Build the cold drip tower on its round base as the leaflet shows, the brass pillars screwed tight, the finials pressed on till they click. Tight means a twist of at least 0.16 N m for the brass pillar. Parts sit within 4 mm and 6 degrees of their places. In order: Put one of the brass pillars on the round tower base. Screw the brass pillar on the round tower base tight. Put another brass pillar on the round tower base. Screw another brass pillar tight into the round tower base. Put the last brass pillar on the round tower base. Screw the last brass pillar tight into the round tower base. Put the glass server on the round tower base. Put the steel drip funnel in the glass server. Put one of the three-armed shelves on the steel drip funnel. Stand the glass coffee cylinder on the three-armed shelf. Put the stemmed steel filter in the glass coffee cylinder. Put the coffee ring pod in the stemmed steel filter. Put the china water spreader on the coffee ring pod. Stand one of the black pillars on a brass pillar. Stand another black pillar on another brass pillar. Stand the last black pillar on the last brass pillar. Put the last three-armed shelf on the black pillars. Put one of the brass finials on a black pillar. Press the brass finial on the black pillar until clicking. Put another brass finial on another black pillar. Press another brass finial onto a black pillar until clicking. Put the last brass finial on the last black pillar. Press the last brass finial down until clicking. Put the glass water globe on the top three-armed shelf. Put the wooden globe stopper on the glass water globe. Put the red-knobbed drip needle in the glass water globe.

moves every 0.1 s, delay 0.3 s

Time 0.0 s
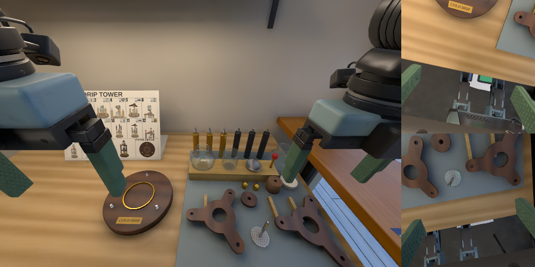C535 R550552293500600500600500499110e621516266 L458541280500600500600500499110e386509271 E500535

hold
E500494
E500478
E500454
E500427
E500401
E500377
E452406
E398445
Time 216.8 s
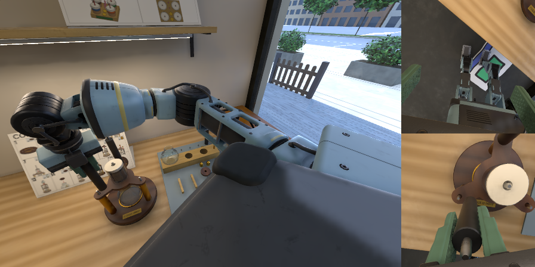C538 R415592321488598513574500568024e493546343 L418546247500600500565500576110e382527190 E450538

R495501499
R495501499
R495500498
R495500498
R495500499
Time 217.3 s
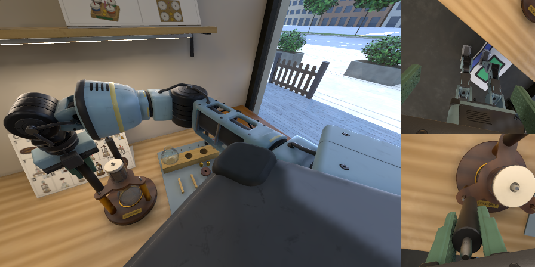C538 R413593321488598513574500568024e491546342 L418546247500600500565500576110e382527190 E450538

R496501499
R498502499
R499503499
R500504500
R500504500
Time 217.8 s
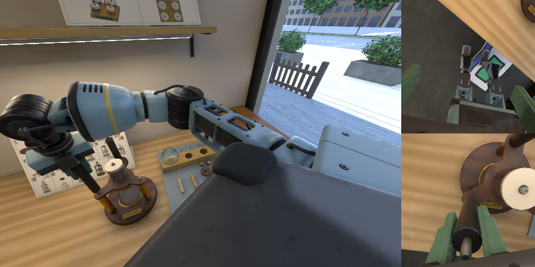C538 R410593320488598513574500568024e489547340 L418546247500600500565500576110e382527190 E450538

R500504500
R500505500
R500505500
R500505500
R500505500
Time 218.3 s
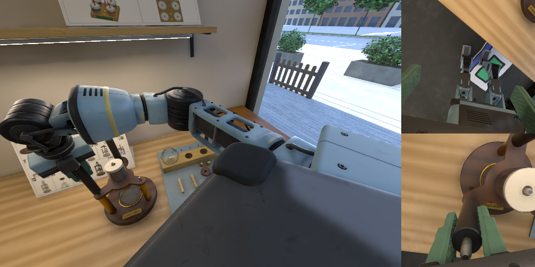C538 R410596320488598513574500568024e489548340 L418546247500600500565500576110e382527190 E450538

R500505500
R500504500
R500503500
hold
hold
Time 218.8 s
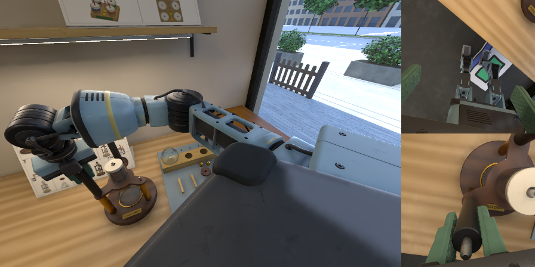C538 R410599320488598513574500568024e489549340 L418546247500600500565500576110e382527190 E450538

R500500500500500500514
hold
hold
hold
R501499499
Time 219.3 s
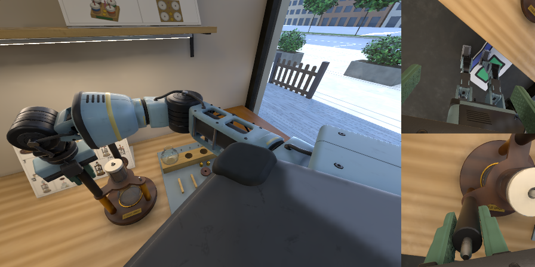C538 R410600320488598513574500568034e489550340 L418546247500600500565500576110e382527190 E450538

R505496496
R509491491
R512487487
R516485485
R523483486500501500500
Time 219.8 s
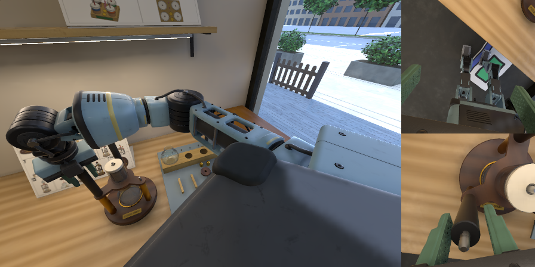C538 R411598319488598513574500568038e489549340 L418546247500600500565500576110e382527190 E450538

R530482490
R537484500500503500500
R542489510500504500500
R544494521500504499500
R544498529500505499500
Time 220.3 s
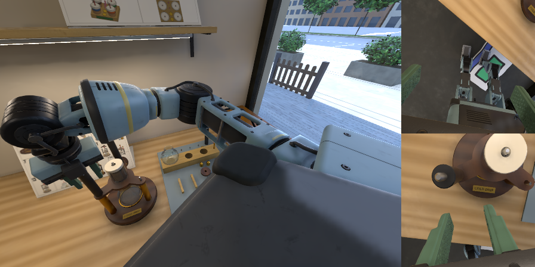C538 R423589312488598513574500567038e494545344 L418546247500600500565500576110e382527190 E450538

R542503535500505499500
R539506539500505499500
R535508541500505500500
R533510542500505500500e548504510
R532511543500505499500e546503506
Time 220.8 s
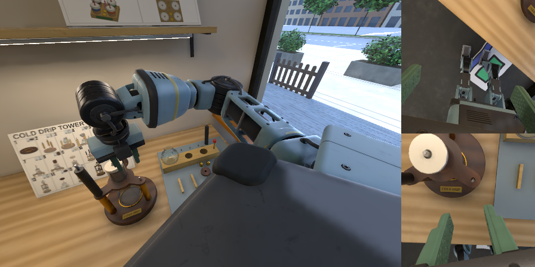C538 R447588326489598514580500560038e516545356 L418546247500600500565500576110e382527190 E450538

R530512544500505499500
R529512545500505500500
R529514544500505500500
R528513544500505500500
R527513545500505500500
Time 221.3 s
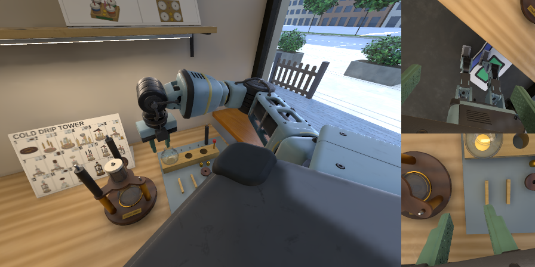C538 R465594350491598515585500552038e542549360 L417546247500600500565500576110e382527190 E450538

R527513545500505500500
R527514545500505500500
R527514545501505500500
R528513545501505500500
R528512545500505500500
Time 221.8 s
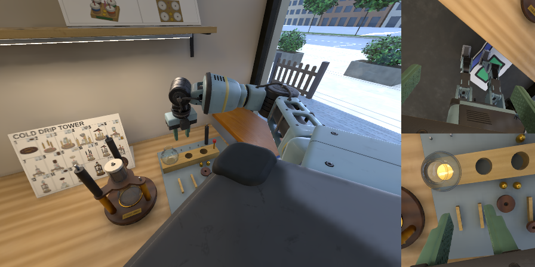C538 R480601375492598516590500544038e560552358 L418546247500600500565500576110e382527190 E450538

R528513544500505500500e508499498
R528513544501505500500
R528512544501505500500
R528512542500504500500
R526511539500503500500
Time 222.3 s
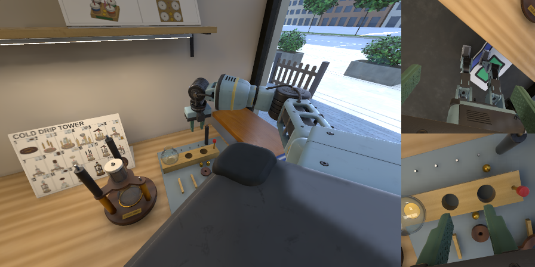C538 R496609400494598516594500535038e568553356 L418546247500600500565500576110e382527190 E450538

R519508531
R512506521501501500500
R505503510
hold
hold
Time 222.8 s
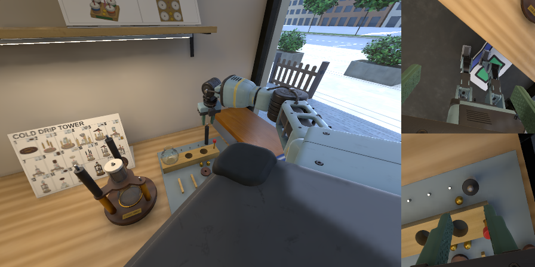C538 R510614420495598517596500530038e568554356 L418546247500600500565500576110e382527190 E450538

hold
hold
R498506509
R495514516
R495523514
R497528508500500499500
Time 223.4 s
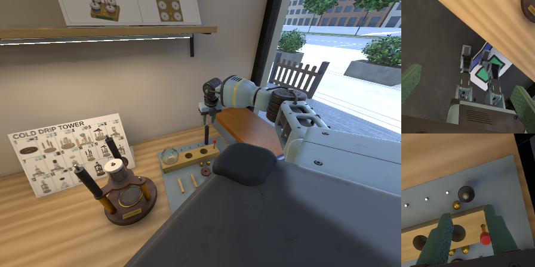C538 R511615422495598517596500529038e567555356 L418546247500600500565500576110e382527190 E450538

R499532503
R500532501
R501528500
R500520500
R500512500
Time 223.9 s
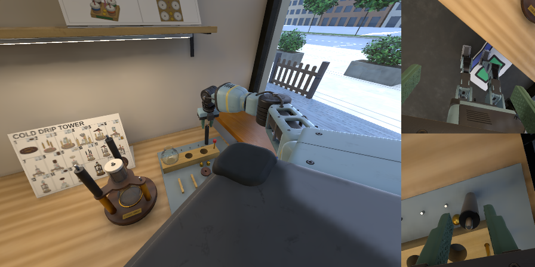C538 R509628427496598517596499529038e558560358 L418546247500600500565500576110e382527190 E450538

R500505500
R500501500
hold
R500500500500500500477
hold
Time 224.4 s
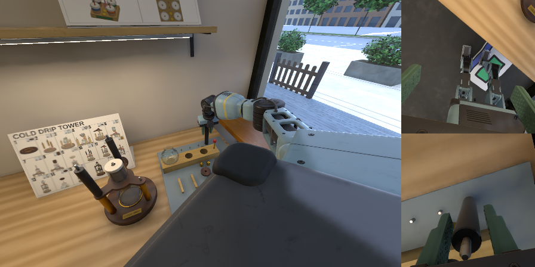C538 R509637427496598517596499529038e556564358 L418546247500600500565500576110e382527190 E450538

hold
hold
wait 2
R500494500
R500486500
R500478500
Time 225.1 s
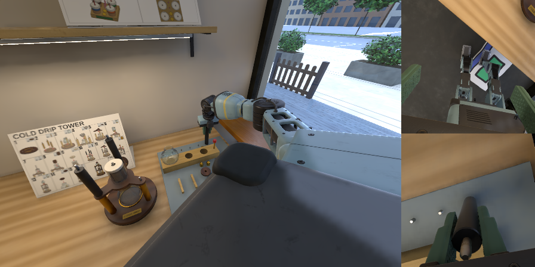C538 R509637427496598517596499529024e556564358 L418546247500600500565500576110e382527190 E450538

R500473499
R496466494500499501500
R492462488499498501500e510483500
R486462479499497500500
R479464471500496500500
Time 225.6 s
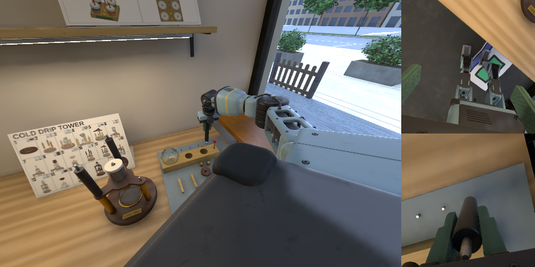C538 R509629427496598517596499529024e559560358 L418546247500600500565500576110e382527190 E450538

R475468466500495500500
R473472463499495500500
R472477461499495500500
R470479459500495500500
R469481458500496500500
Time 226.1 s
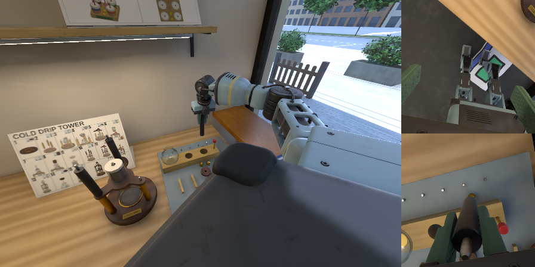C538 R500609415494598517593500536024e564553357 L418546247500600500565500576110e382527190 E450538

R469483458500496500500
R469485458499495500500e484494503
R469486457499495500500e481493503
R469488457500495500500e478494503
R469490457500495500500
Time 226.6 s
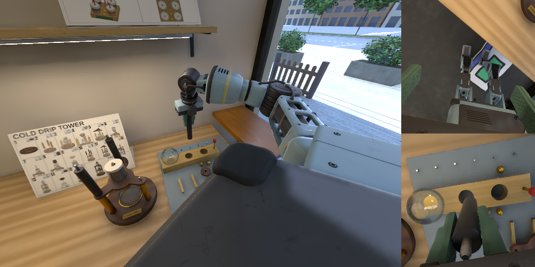C538 R483598392492598517590500543024e561551358 L418546247500600500565500576110e382527190 E450538

R468491457499495500500
R468492457499496500500
R468493457500496500500
R468495457500495500500
R468498457500495500500
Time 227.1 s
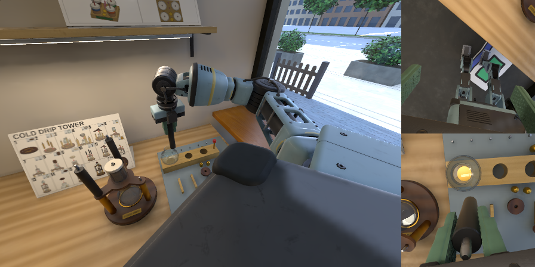C538 R466592369491598515586500552024e548548360 L417546247500600499565500576110e382527190 E450538

R469500457500495501500e463496495
R470502458500496501500e463496493
R472504462500497500500
R478505470500498500500
R486506480
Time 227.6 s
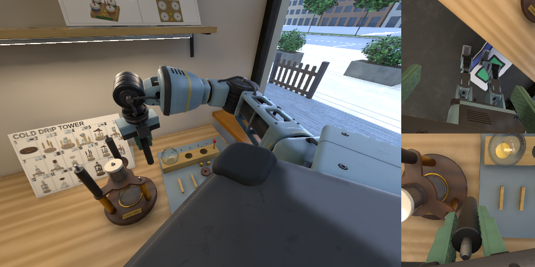C538 R448590344490598514581500559024e527547358 L418546247500600500565500576110e382527190 E450538

R493503490
hold
hold
hold
hold
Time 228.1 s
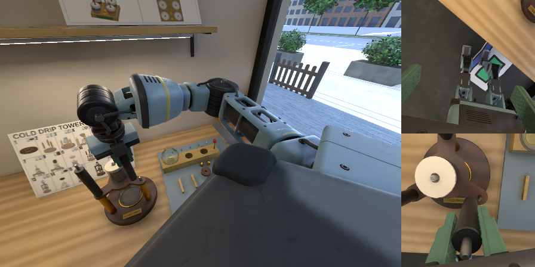C538 R438592330489598514579500561024e514547355 L418546247500600500565500576110e382527190 E450538

R502500501
R504500503
R504500504
R504500503499500500500
R504501503
R504501503
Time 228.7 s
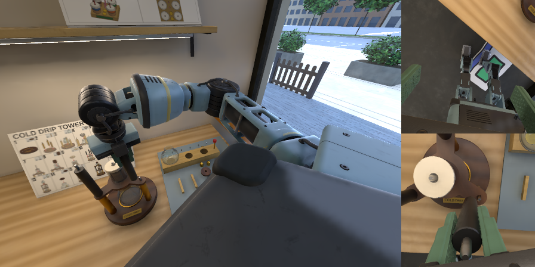C538 R439592331489598514579500561024e515547355 L418546247500600500565500576110e382527190 E450538

R504500503
R504500503
R503501502
R502502501
R501502500
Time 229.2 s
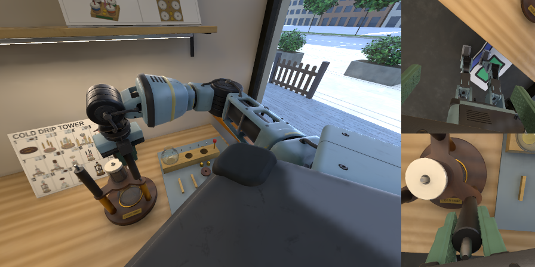C538 R441592332489599513579501561024e518547356 L418546247500600500565500576110e382527190 E450538

R500503500
R500504500
R500504500
R500504500
R500505500
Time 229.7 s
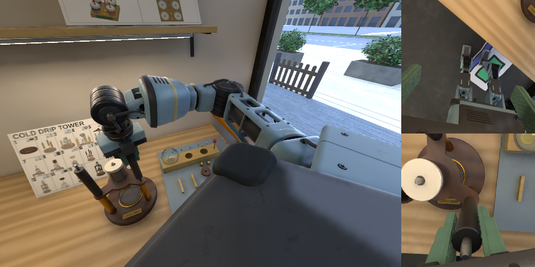C538 R442594333489599513579501561024e519548356 L418546247500600500565500576110e382527190 E450538

R500505499
R500505499
R500505500
R501504500
R501503500
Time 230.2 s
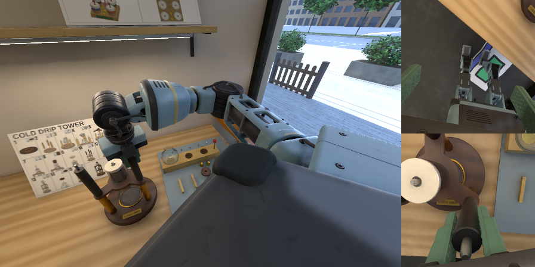C538 R442596333489598513579501561024e519549356 L418546247500600500565500576110e382527190 E450538

R500502499
R500501500
hold
hold
hold
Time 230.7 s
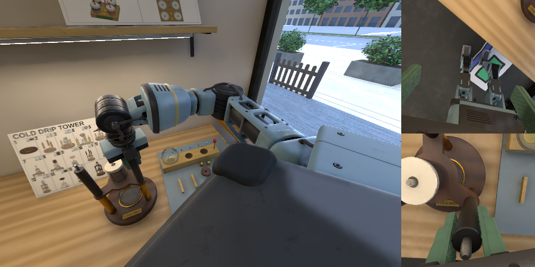C538 R442599333489598513579501561024e519551356 L418546247500600500565500576110e382527190 E450538

R500500499500500499514
hold
R500500500500500500500
hold
R503495497
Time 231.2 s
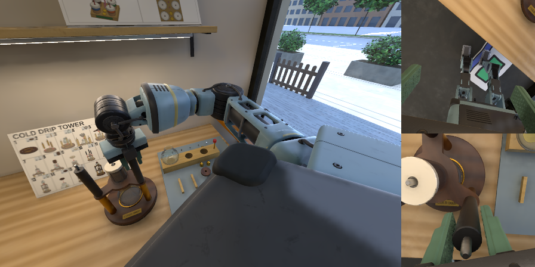C538 R442599333490599513579500561038e519551356 L418546247500600500565500576110e382527190 E450538

R506487493
R509478489
R511473485
R516473485
R521474489500502500500
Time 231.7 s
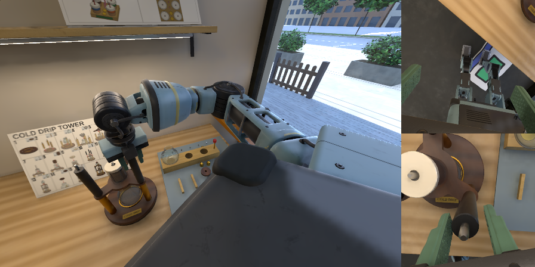C538 R444595331489599513579500561038e519549356 L418546247500600500565500576110e382527190 E450538

R527479496501504500500
R533485503501506500500
R538494510500508500540e536496506
R541502517500509500540e543500505
R541510523501509500540e548506504
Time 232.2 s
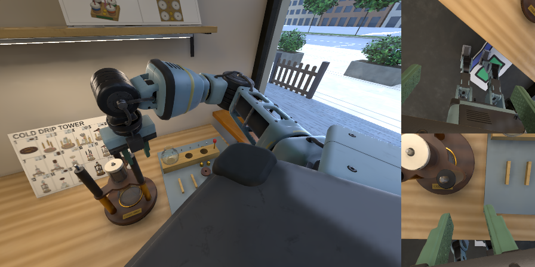C538 R455582326489598515581500558038e524543358 L418546247500600500565500576110e382527190 E450538

R539517526501509500540e549510501
R537522528501509500537 L500500500
R535525528501510500500
R533529528501510500500
R532529527501509500500
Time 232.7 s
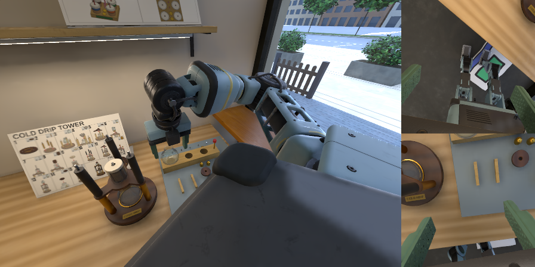C538 R477586337491598517590500543091e548545360 L418546247500600500565500576110e382527190 E450538

R532531525501509500500
R533532523501510500500
R534532521501510500500
R534532519501510500500
R536533516501510500500
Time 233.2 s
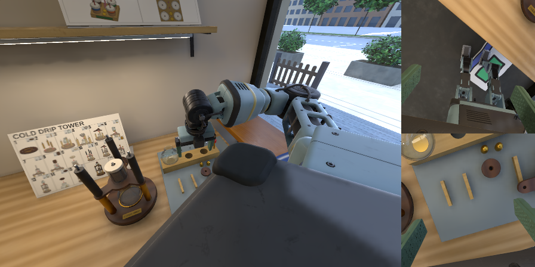C538 R496602352494598520597500526106e573551355 L418546247500600500565500576110e382527190 E450538

R538533513502510500500
R539531509502509500500
R540530506501509500500
R541530503501510500500
R542530500501510500500e523494480
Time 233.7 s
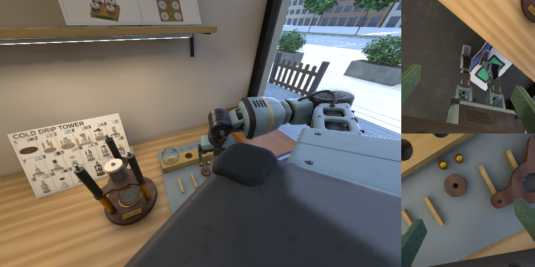C538 R516621361499597523600500507106e591552345 L418546247500600500565500576110e382527190 E450538

R542528498501509500500
R539526497501508500500
R533522497501505500500
R524516497
R514510498
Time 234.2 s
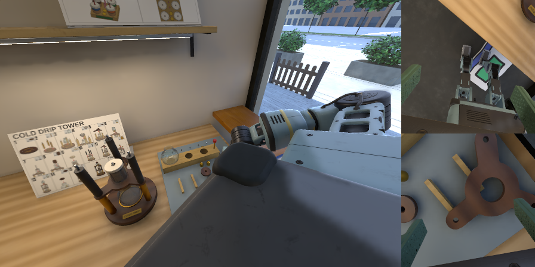C538 R539637361503597525599500490106e603548334 L418546247500600500565500576110e382527190 E450538

R505504499
hold
hold
R500506505502501503500
R500512511504501506500
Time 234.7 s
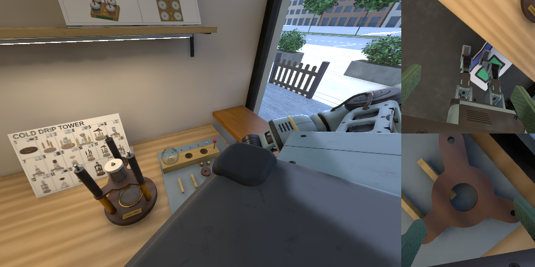C538 R548643360503597525599500487106e607546330 L418546247500600500565500576110e382527190 E450538

R501517514505501508500
R501520514504501507500
R500517509502500504500
R498513503
R499507501
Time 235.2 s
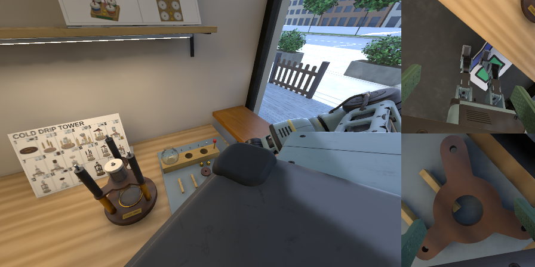C538 R548649365495595531599510486106e607546330 L418546247500600500565500576110e382527190 E450538

R500504500
hold
hold
hold
R500500500501500500475
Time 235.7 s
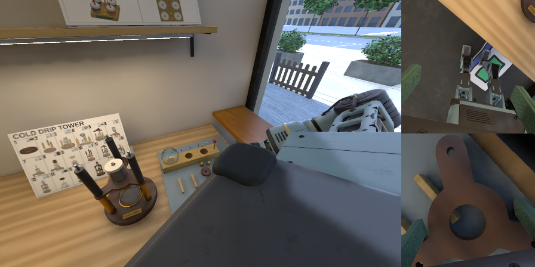C538 R548654366493595532598512486106e605548333 L418546247500600500565500576110e382527190 E450538

hold
R500500500500500500500
hold
hold
hold
hold
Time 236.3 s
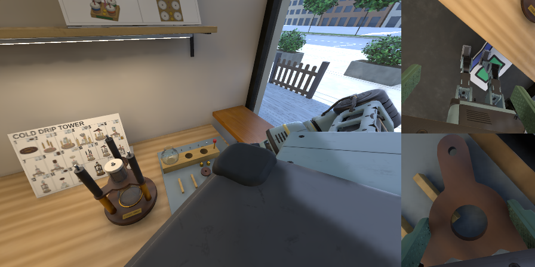C538 R548654366493594532598512486091e605548333 L418546247500600500565500576110e382527190 E450538

hold
R501489501499500494500
R502477500498500488500
R496468499498499491500e504500495
R487462499499498497500
R477459499500496500500
R469460499500494500500
R463462499499494500500
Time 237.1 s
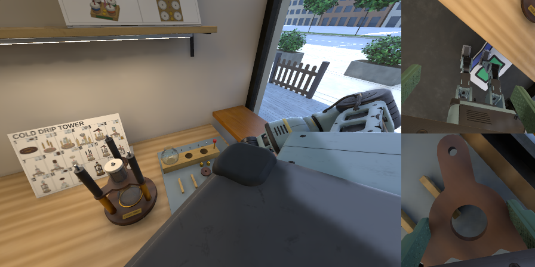C538 R548646366504595530599501487091e606547332 L418546247500600500565500576110e382527190 E450538

R461464498499494500500
R460465498500494500500
R459466496500494500500
R459467495499495500500
R459467495499495500500
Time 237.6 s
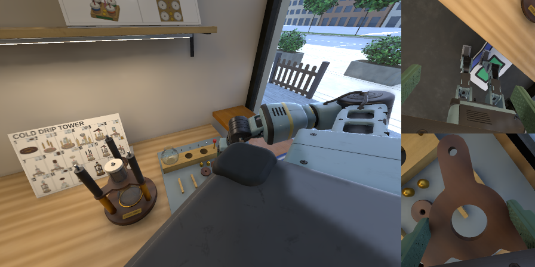C538 R530624366501595530600501496091e603548335 L418546247500600499565500576110e382527190 E450538

R458467494500494500500
R458468493500494500500
R458469491499494500500e458496521
R458468490499494500500
R459468489500494500500
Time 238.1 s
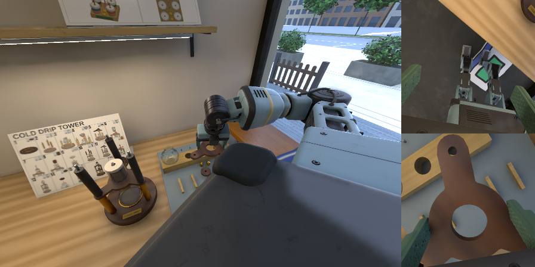C538 R507605363497596529600501507091e586551348 L418546247500600500565500576110e382527190 E450538

R459470486500494500500
R459470484500495500500
R459471483499495500500
R458473480499494500500e453484503
R458477476500494500500e454477499
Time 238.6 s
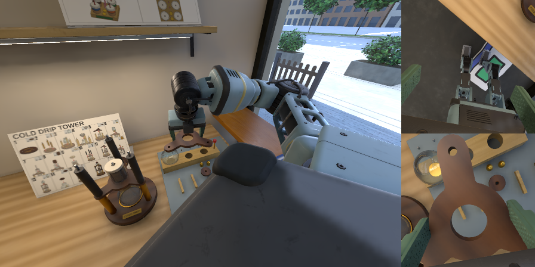C538 R484588357495596528598500518091e562548358 L418546247500600500565500576110e382527190 E450538

R457485473500494500500e456474495
R457492471499494500500e456477492
R456499472499494500500e457487491
R455506473499494500500e455497489
R456509475500495501500e456501487
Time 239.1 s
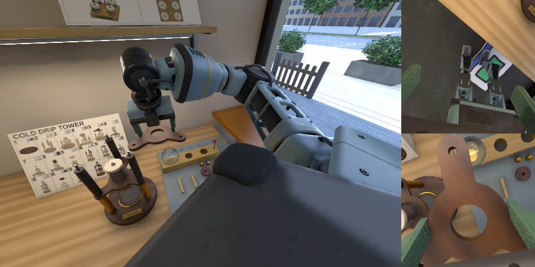C538 R461575345492596526596500529091e535538359 L418546247500600499565500576110e382527190 E450538

R459510478500496501500e461502486
R468508484
R479504490
R490503495
hold
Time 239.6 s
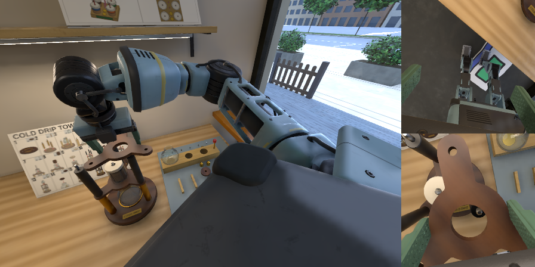C538 R437578331490597524593500538091e511535352 L418546247500600499565500576110e382527190 E450538

hold
hold
hold
R498500502
R497500503
